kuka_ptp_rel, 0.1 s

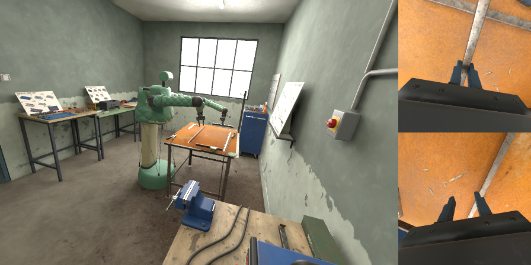R joints 100 14 -109 121 -104 76 -12, 566 130 136, 23 -1 -97, -83 -52 -19, 45. L joints 82 55 -89 97 85 -85 43, 813 358 123, -1 0 -100, 1 -100 0, 15. Torso joints 661. Base. Camera 1075 -1924 736, -24 92 -32, 96 28 9

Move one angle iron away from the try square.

R: PTP_REL {A1 -0.18, A2 -1.30, A3 0.19, A4 -1.24, A5 2.40, A6 1.88, A7 2.51}
L: GRIP(0.1)
